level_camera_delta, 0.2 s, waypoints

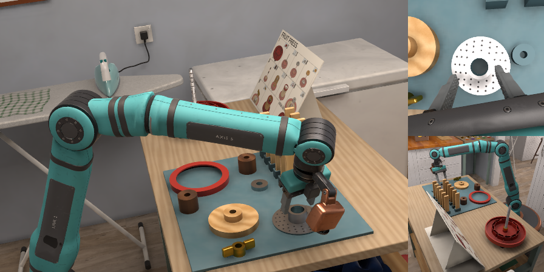R 152 751 1126, -15 93 34, 92 0 40, 64. Base. Camera 820, -5 43 90, 99 11 0

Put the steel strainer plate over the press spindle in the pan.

R504500512500498500500 B500500500
